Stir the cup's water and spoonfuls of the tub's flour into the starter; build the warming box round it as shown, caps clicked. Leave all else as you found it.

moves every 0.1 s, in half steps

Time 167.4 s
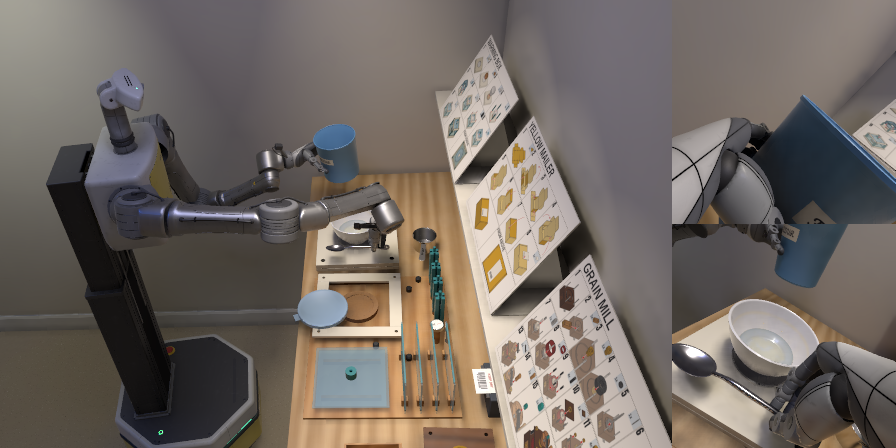C539 R509831634488599500502500600002t517542634i525561635m506560634r488557631e445751571 L478800718591516461459511409104t508514630i525378628m507379630r489381629e350846720

Rt499519492 L460474465516468508500t494473502e519496498
Rt499519492 L463482465516468508500t494473502r500508502e521498488
Rt498518492 L466492466516470508500t494473502m500513502e523498484
Rt498518492 L464502467516470508500t494473502e525496496
Rt498518493 L464510467516468508500t494473502r500509502e529492508
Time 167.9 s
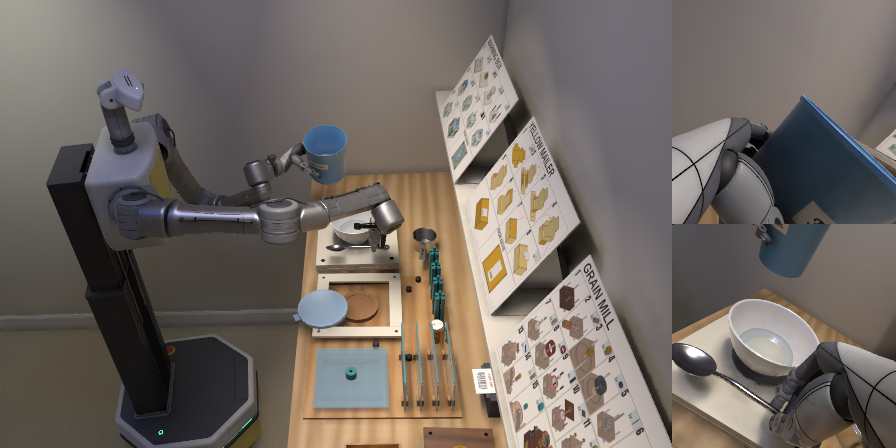C539 R509831634488599500502500600002t517542634i525561635m506560634r488557631e445751571 L467798710596527494487524404104t508514630i525378628m507379630r489381629e354846717

Rt498518493m500497498 L464518470516468511500t494473502e532490508
Rt498518493 L465528471517470512500t494473502r501510503e528492496
Rt498519493 L471532472517470512500t494473502r501511503e524496482
Rt498519493 L478532472516468511500t494473502e525500463
Rt498519493 L489530470516470511500t494473502r500509502e527498454
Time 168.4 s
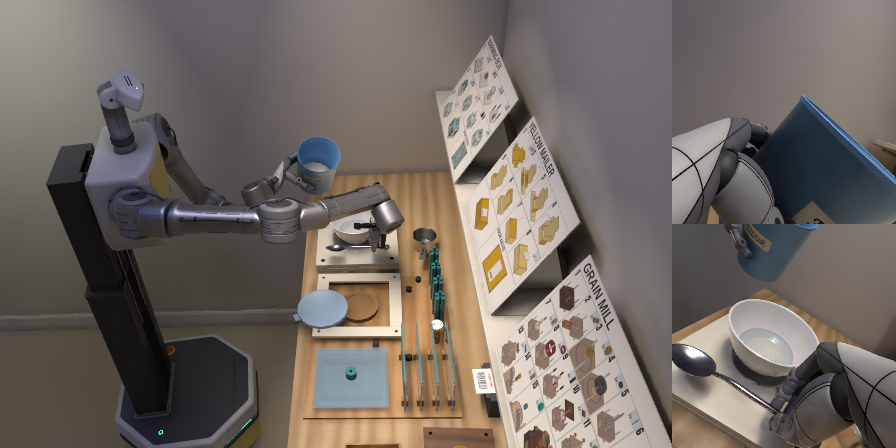C539 R509831634488599500502500600002t517542634i525560635m506560634r488557631e445751571 L459806705590534528514538408104t508514630i525378628m507379630r489382629e360845713

Rt498519493 L501526472515472513500t494473502
Rt498519493 L507520477517478515500t494473502
Rt498519493 L511514481519490515500t494473502r501510503
Rt498519493 L511512484519498515500t494473502r501511503
Rt497519493 L509510485521500517500t494473502
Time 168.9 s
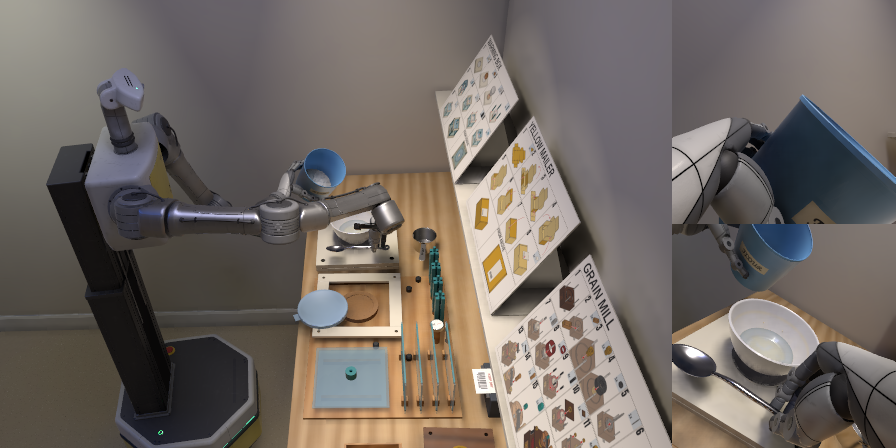C539 R509831634488599500502500600002t517542634i525561635m506560634r488557631e445751571 L460811700580538547522554419104t508514630i525378628m507379630r489381629e366843706

Rt497519493 L507510487521502517500t494473502r500509503
Rt497519493 L507510487519502515500t494473502
Rt497519493 L507508489515500513500t494473502
Rt497519493 L504504492511500511500t494473502r500508502
Rt497519492i498486494 L501502494508502507500t494473502
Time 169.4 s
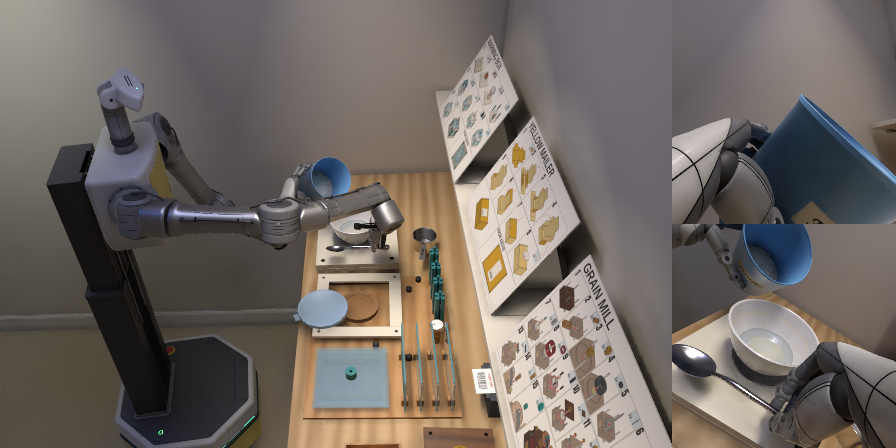C539 R509831634488599500502500600002t517542634i525561635m506560634r488557631e445751571 L463815696574540554513570430104t508514630i525378628m507379630r489381629e368842706

Rt497519492 L499500498t494473502
Rt497519492 Lt494473502
Rt497519492i497487495m500497499 Lt494473502r501508502
Rt497519492 Lt494473502
Rt497519493r501498499 Lt494473502
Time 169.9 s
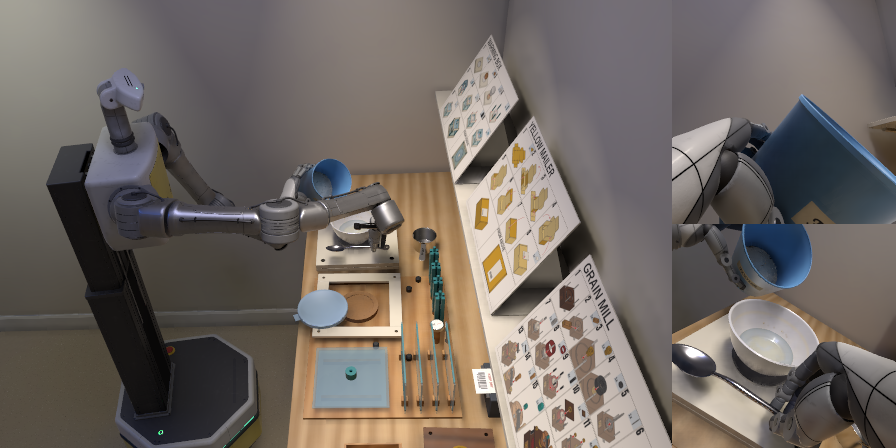C539 R509831634488599500502500600002t517542634i524561636m506560634r488557631e445751571 L463815696574540554512571431104t508514630i525378628m507379630r489381629e368842706

Rt497518493 Lt494473502
Rt496518493 Lt494473502r500508502
R493496498504500499500t496518493r500499500 Lt494473502
R490490490509502498500t496518493 Lt494473502
R485484481516502498500t496518493e490516445 Lt494473502
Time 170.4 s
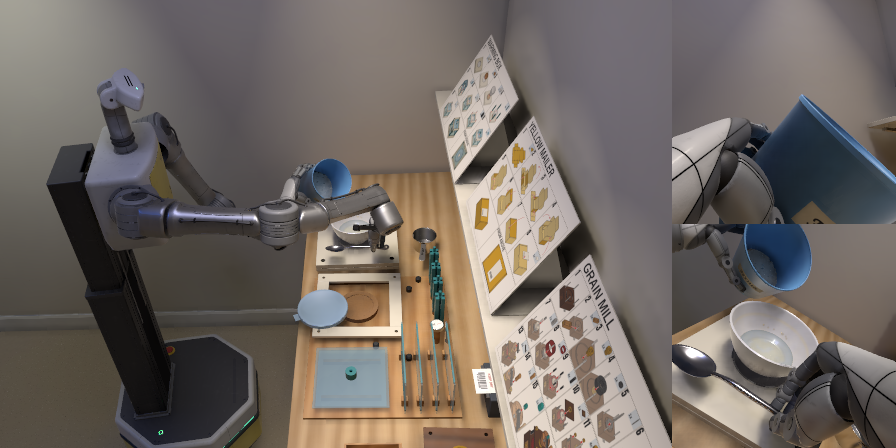C539 R508831633488599503502497600002t517542634i524560636m506560634r489558631e445751568 L463815696574541554512571431104t508514630i525378628m507379630r489381629e368842706

R479478473525502496500t496518493r500498499 Lt494473502
R472474464532500495500t496518493 Lt494473502
R461466457536498495500t496518493e469536402 Lt494473502
R455458449537496492500t496518493e455542393 Lt494473502e510496503
R455450442536494487500t496518493e446548395 Lt494473502
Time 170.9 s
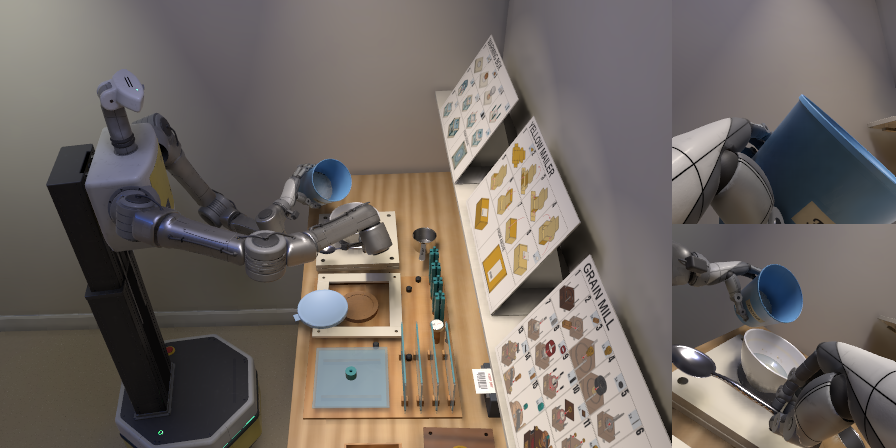C539 R501823624494595531500469595002t517542634i524560636m506560634r489557631e436757541 L463815696574541554512571431104t508514630i525378628m507379630r489381629e369843707

R456440433531492484500t496518493e438546401 Lt494473502
R459436428521492478500t496518493e440528413 Lt494473502
R466438437509494473500t496518493e446496428 Lt494473502
R472448458495496471500t496518493e464468450 Lt494473502
R480460480485498471500t495518493 Lt494473502
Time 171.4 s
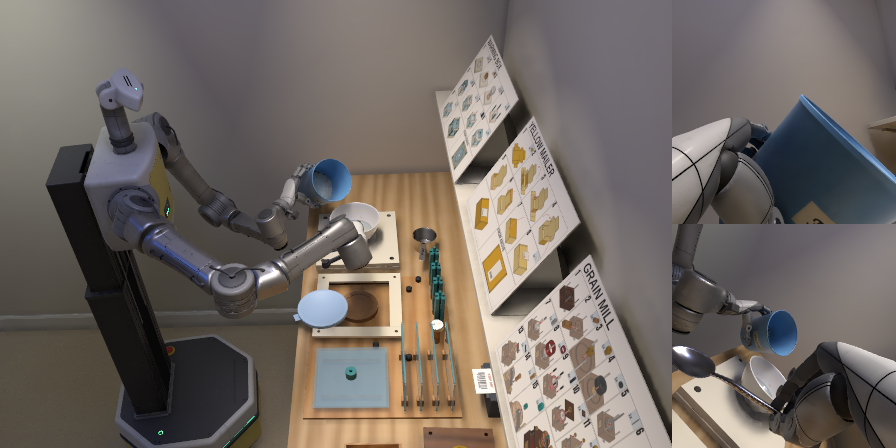C539 R492807608514589543486459590002t517542634i524560635m506560634r489558631e420758517 L463815696574540554512571431104t508514630i525378628m507379630r489381629e369842707

R485470494479500470500t495518493 Lt494473502
R488474501479502470500t495518493 Lt494473502
R491478505479504470500t495518493r500499500 Lt494473502
R497478512481506469500t495518493 Lt494473502
R504478522484510467500t495518493 Lt494473502
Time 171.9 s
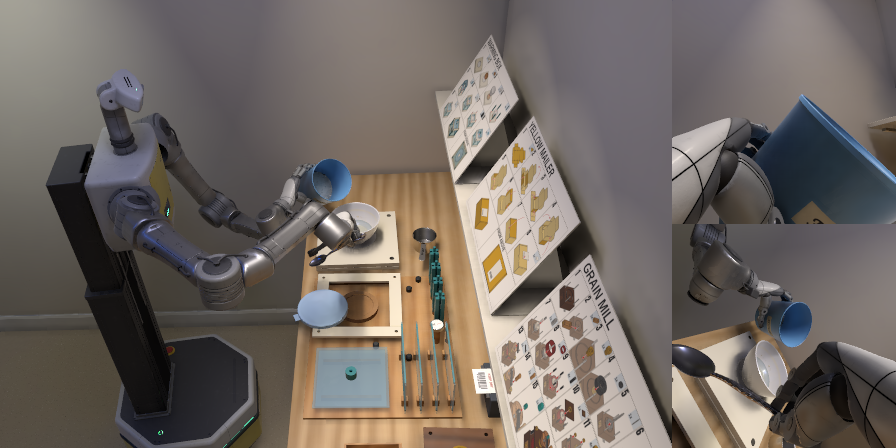C539 R491802607537589527480480596002t517542634i524560635m506560634r489558632e416745512 L463815696574540554512571431104t508514630i525378628m507379630r489381629e369843707

R517474535494516472500t495518493r500497499 Lt494473502
R531470547507520479500t495518493 Lt494473502
R536472553517524489500t495518493 Lt494473502
R536476550523526500500t495518493 Lt494473502
R532478548523528507500t495518493 Lt494473502
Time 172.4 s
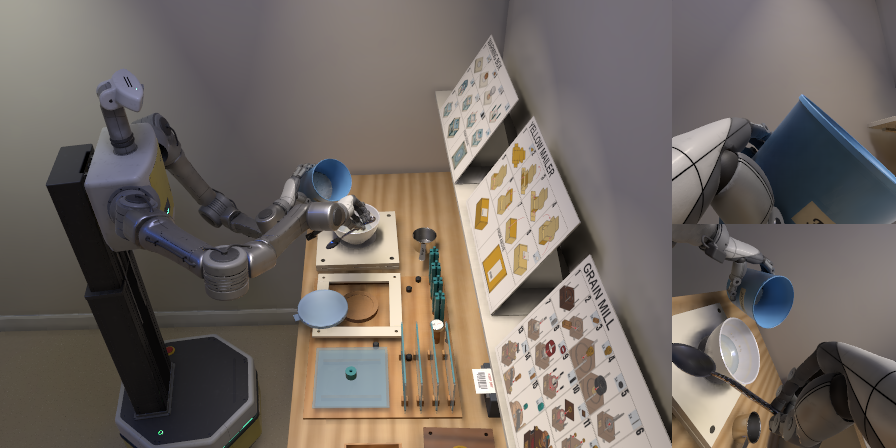C539 R501794618556580520497478597002t517542634i524560635m506560634r489557632e420744517 L463815696574540554512571431104t508514630i525378628m507379630r489381629e369843707

R526478546521530511500t494518493 Lt494473502
R520480545517532515500t494518493 Lt494473502
R517482545514532517500t494518493 Lt494473502
R513484546509532518500t494518493 Lt494473502
R510486545504532518500t494518493 Lt494473502i500520506
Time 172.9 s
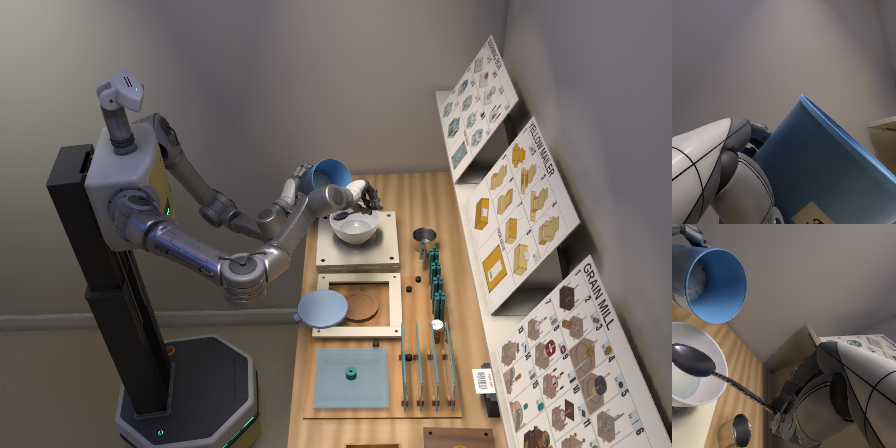C539 R506790630549586517528467590002t517542634i524560635m506560634r489557632e427758526 L463815696574540554512571431104t508514630i525378628m507379630r489381629e369843707

R506484546501532517500t494518493 Lt494473502
R500484546498534520500t494518493 Lt494473502
R498484542496534521500t494518493 Lt494473502
R496484544492532519500t494518493 Lt494473502
R494488541489528519500t494518493 Lt494473502
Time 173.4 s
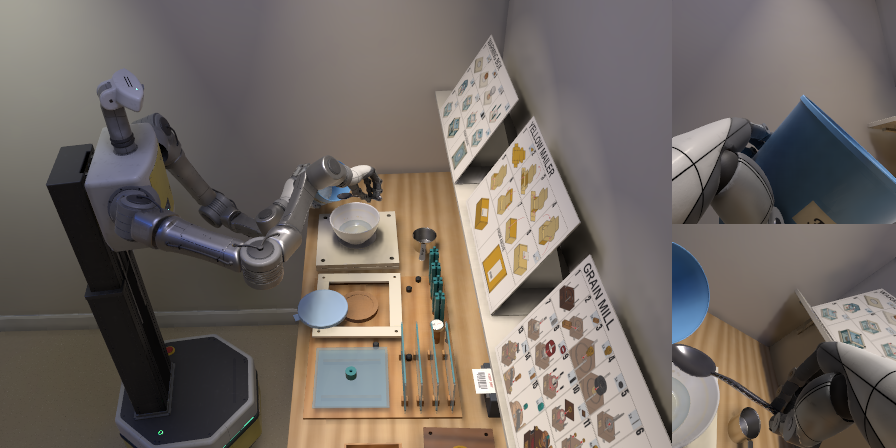C539 R507787640536593503556475579002t517542634i524560635m506560634r489557632e437758542 L463815696574540554512571431104t508514630i525378628m507379630r489381629e369843707

R494488535491524517500t494518493 Lt494473502
R495490526494518512500t494518493 Lt494473502
R494492518496512508500t494518493 L497496500t494473502i499520505
R495496509496508505500t494518493 Lt494473502
Rt494518493 Lt494473502r501508502
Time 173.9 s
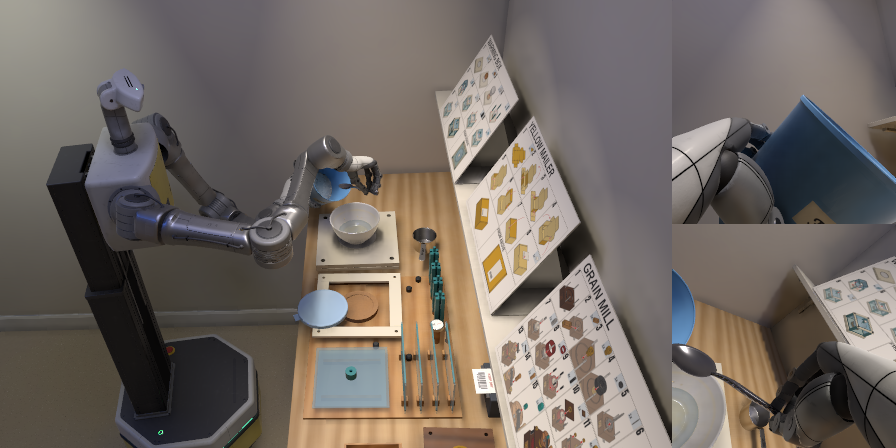C539 R506785647524597492572488568002t517542634i524560636m506560634r489557632e441753553 L463815696574540554512571431104t508514630i525378628m507379630r489381629e369843707

R498496501t494518493 Lt494473502
Rt494518493 Lt494473502
Rt494518493 Lt494473502
Rt494518493 Lt494473502
Rt494518493 Lt494473502
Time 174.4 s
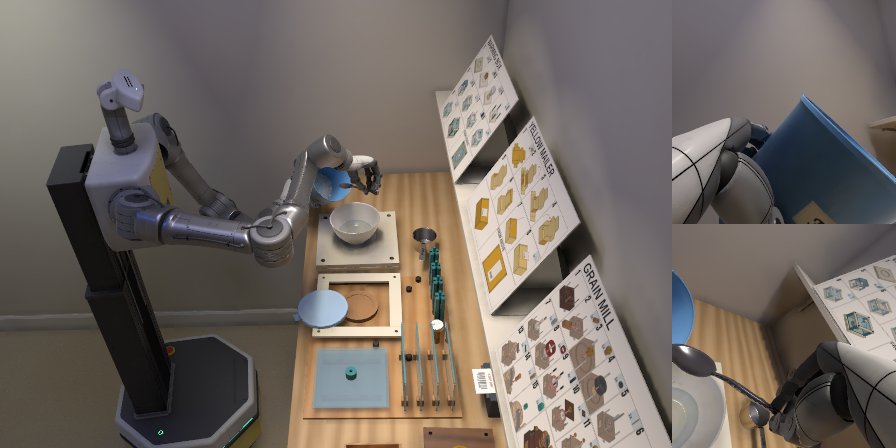C539 R506785647524597491572488568002t517542634i524560636m506560634r489557632e441753554 L463815696574540554512571431104t508514630i525378628m507379630r489381629e369843707

R498498501t494518493r500498500 Lt494473502
Rt494518493 Lt494473502r500508502
Rt494518493 Lt494473502
Rt494518493r500499499 Lt494473502
Rt494518493r500500499 Lt494473502
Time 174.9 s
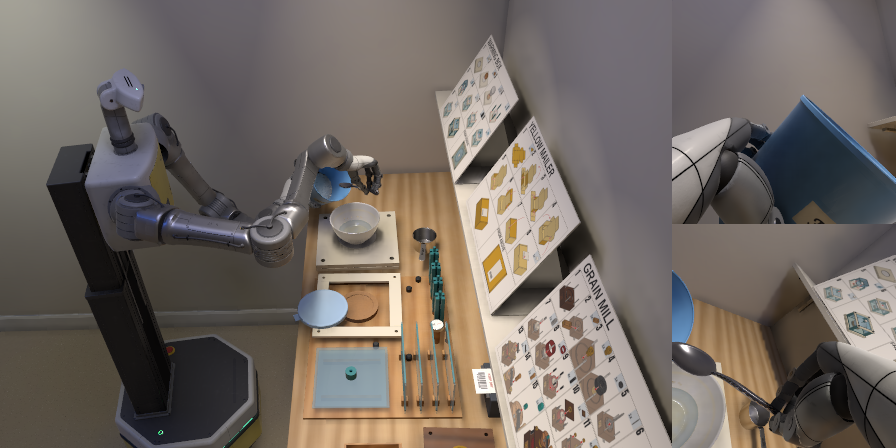C539 R506785648524597491572488568002t517542634i524560636m506560634r489557632e442753554 L463815696574540554512571431104t508514630i525378628m507379630r489381629e369843707

R494498502t494518493 Lt494473502
R485506514496500495500t494518493r500498499 Lt494473502
R475516530493498491500t494518493 Lt494473502
R463526547490496487500t494518493 Lt494473502
R456532554488496484500t494518493 Lt494473502i499519505
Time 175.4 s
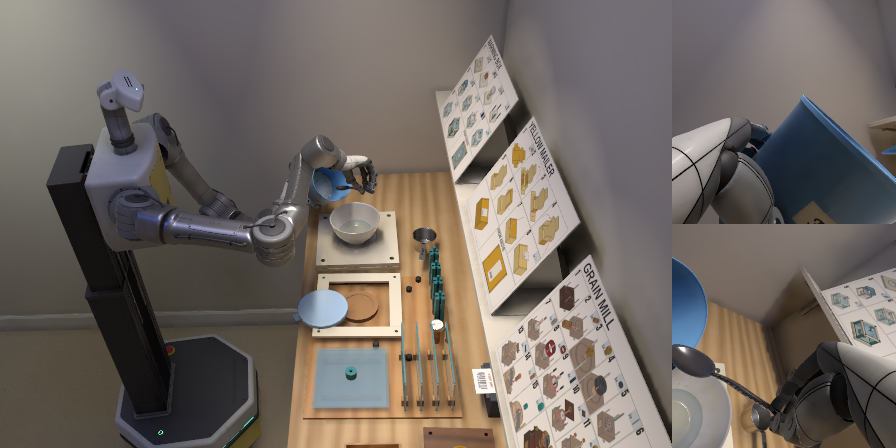C539 R503787652528595488571487569002t517542634i524560636m506560634r489558631e443756558 L463815696574540554512571431104t508514630i525378628m507379630r489381629e369843707

R453534560486496483500t494518493 Lt494473502
R451534558486496483500t494518493e508518552 Lt494473502
R457530549489496486500t494518493 Lt494473502
R468524537493496491500t494518493 Lt494473502
R475524530496498495500t494518493i499487495 Lt494473502
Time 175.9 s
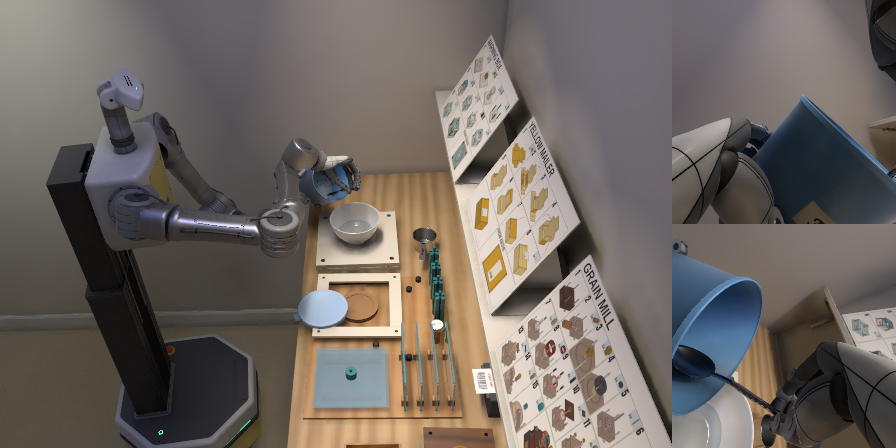C539 R492796666542588479567486573002t517542634i524560636m506560634r489558631e444761570 L463815696574540554512571431104t508514630i525378628m507379630r489381629e369842707

R479522522498500497500t494518493 Lt494473502
R480520520t494518493 Lt494473502
R480520520t494518493i498488495 Lt494473502
R479522522t494518493 Lt494473502
R480522520t494518493 Lt494473502
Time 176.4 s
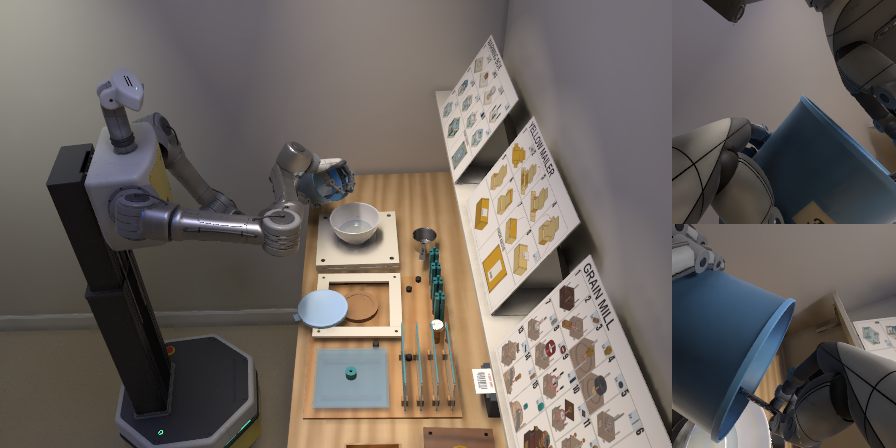C539 R487803673544587478566485574002t517542634i526560635m506560634r489558632e444765577 L463815696574541554512571431104t508514630i525378628m507379630r489381629e369842707

R480520520t494518493 Lt494473502
R482514516501500502500t494518492 Lt494473502
R487506510506500505500t494518492 Lt494473502
R494500502513500510500t494518492e499506488 Lt494473502
R497498500519500515500t494518493 Lt494473502
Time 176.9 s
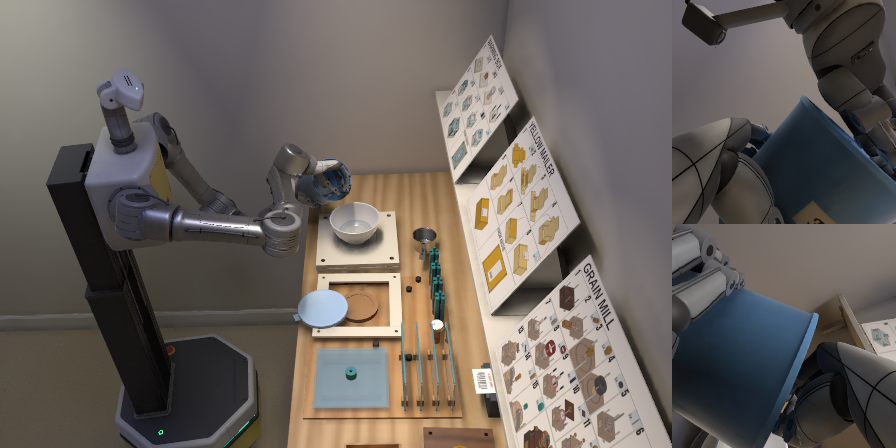C539 R484807677541589480567485573002t517542634i526560635m506560634r489558632e444769579 L463815696574541554512571431104t508514630i525378628m507379630r489381629e369842707

R498500497525500519500t494518493 Lt494473502
R499498496527498522500t494518493 Lt494473502
R501494494527500522500t494518493 Lt494473502
R505490491524500517500t494518493 Lt494473502
R511488484518500514500t494518493 Lt494473502
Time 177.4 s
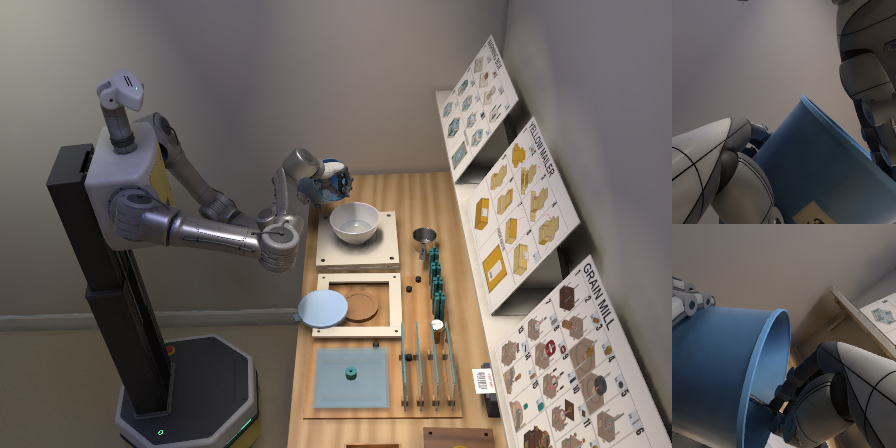C539 R484807677523597504570481569002t517542634i526560635m506560634r489558632e442774570 L463815696574541554512571431104t508514630i525378628m507379630r489381629e369842707

R516484478514500512500t494518493 Lt494473502
R521482471513500510500t494518493 Lt494473502
R523480467511500507500t494518493 Lt494473502
R525480463506500505500t494518493e497484467 Lt494473502
R529476459505500504500t494518493e497480467 Lt494473502
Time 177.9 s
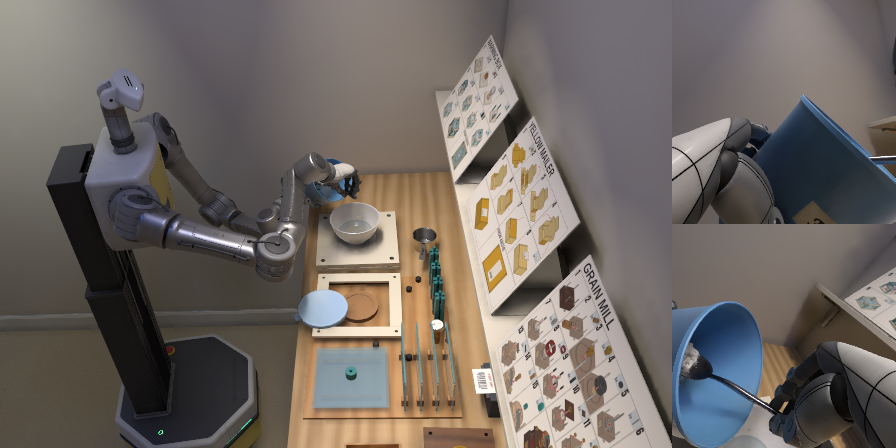C539 R490803669515598514571480567002t517542634i526559635m506560634r489558632e441772560 L463815696574540554512571431104t508514630i525378628m507379630r489381629e369842707

R532474457505500504500t494518493e497478467 Lt494473502
R536474455t494518493 Lt494473502
R536474455504500502500t494518493 Lt494473502
R533474454504500502500t494518493 Lt494473502
R533476454502502503500t494518493 Lt494473502m499513502
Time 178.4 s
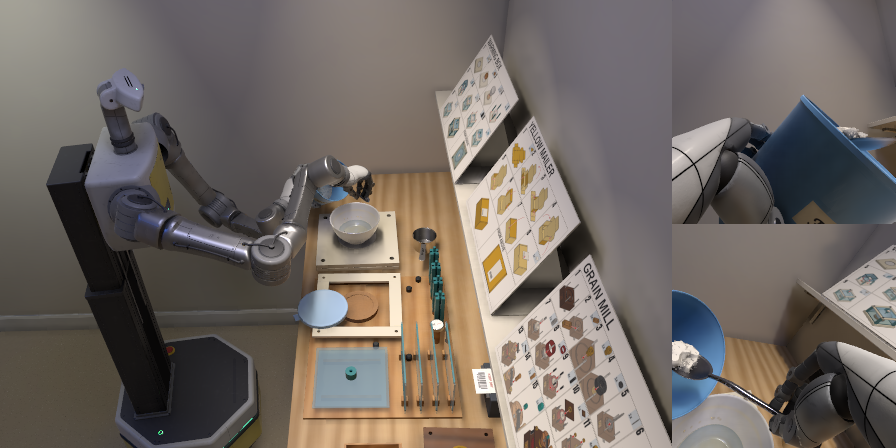C539 R499797657512598518572479567002t517542634i526559635m506560634r489558632e439767551 L463815696574540554512571431104t508514630i525378628m507379630r489381629e369842707

R536476455t494518493 Lt494473502
R532482457t494518493m500497498 Lt494473502
R519490472t494518493 Lt494473502i500519505
Rt494518493 Lt494473502
Rt494518493 Lt494473502m500513502
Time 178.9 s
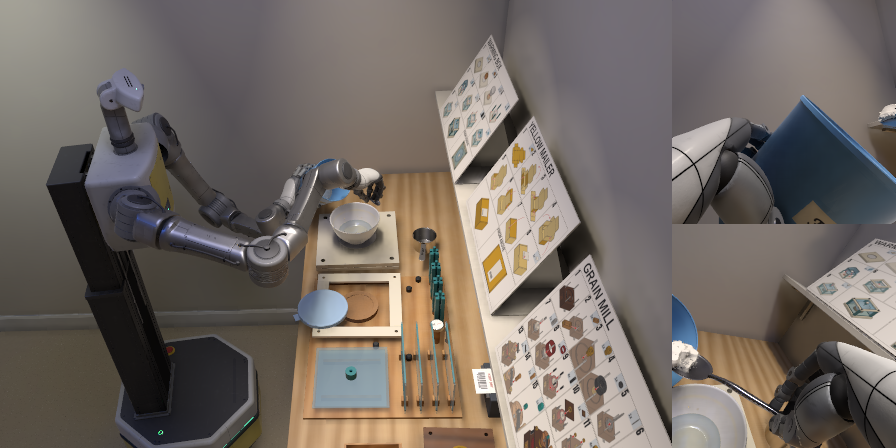C539 R506793648511598518572479566002t517542634i526559635m506560633r489558632e438763547 L463815696574540554512571431104t508514630i525378628m507379631r489381629e369842707

Rt494518493 Lt494473502
Rt494518493 Lt494473502r501509502
Rt494518493 Lt494473502
Rt494518493 Lt494473502
R504504492498498497500t494518493 Lt494473502
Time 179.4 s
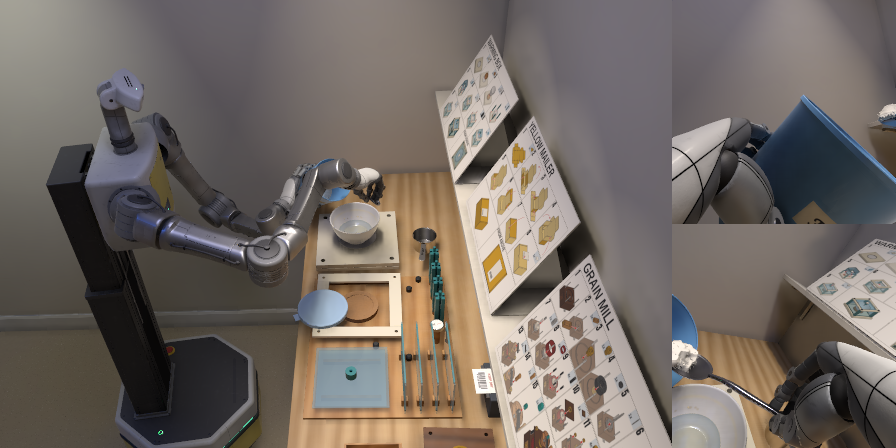C539 R506793649511598518572479566002t517542634i526559635m506560633r489558632e438763547 L463815696574540554512571431104t508514630i525378628m507379631r489382629e369842707

R516516475491498492500t494518493 Lt494473502r500510503
R525526463486500488500t494518493i497488495 Lt494473502
R525530463485502487500t494518493 Lt494473502r500509503
R517526476481500485500t494518493 Lt494473502r500508502
R502518496475500481500t494518494 Lt494473502
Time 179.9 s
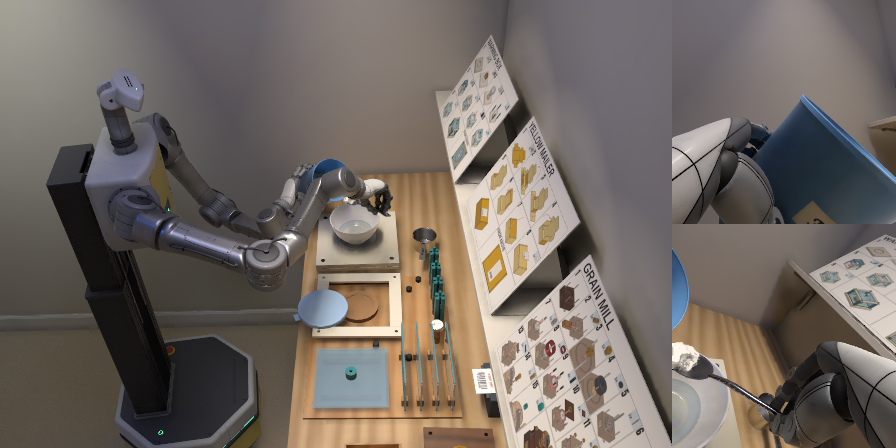C539 R513800640522597505570481569002t517542634i525560635m506560633r489558631e437765545 L463815696574540554512571431104t508514630i525378628m507379631r489382629e369842707

R492512509473500478500t494518494 Lt494473502
R487508515472500476500t494518493e510496525 Lt494473502
R485502517468502479500t494518493e515492539 Lt494473502
R485494519466506483500t494518493e519482551 Lt494473502
R483488521465508487500t494518493e521476560 Lt494473502
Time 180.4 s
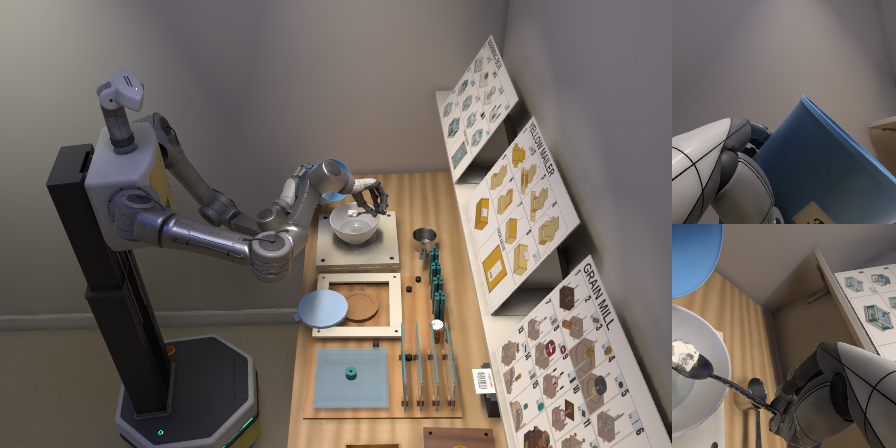C539 R511802642538590481568486572002t517542634i525560635m506560633r489558631e440763553 L463815696574540554512571431104t508514630i525378628m507379631r489382629e369842707

R482484522465508487500t494518493 Lt494473502
R481484525465510487500t494518493 Lt494473502
R481484525466510489500t494518493 Lt494473502
R480484526466512489500t494518493m500498499 Lt494473502
R476486528466514489500t494518493 Lt494473502
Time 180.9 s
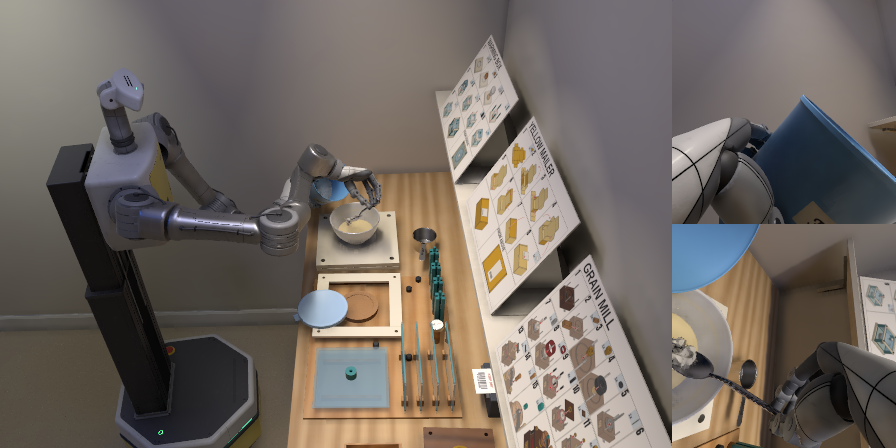C539 R507798647545572447574502567002t517542634i525560635m506560633r489558631e445757571 L463815696574540554512571431104t508514630i525378628m507379631r489382629e369842707

R476486528469512489500t494518493 Lt494473502i499518505
R480486526471512489500t494518493 Lt494473502
R482490519478510492500t494518493 Lt494473502
R487492513485506494500t494518493 Lt494473502r501508502
R492494506492504496500t494518493 Lt494473502
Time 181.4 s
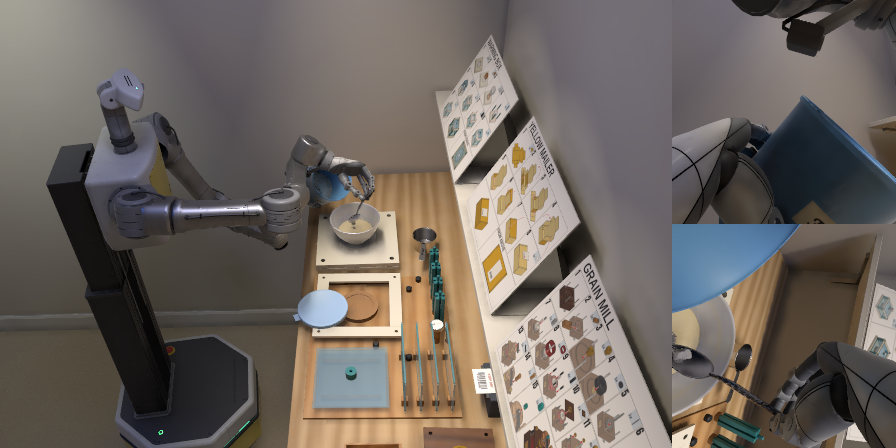C539 R503795652545554429581510558002t517542634i525560635m506560633r489558631e445754587 L463815696574541554512571431104t508514630i525378628m507379631r489382629e369842707

Rt494518493 Lt494473502
R499496496501498502500t494518493e502492499 Lt494473502
R501494492507494502500t494518493 Lt494473502
R505490486513492500500t494518493 Lt494473502
R506488482517488502500t494518493 Lt494473502
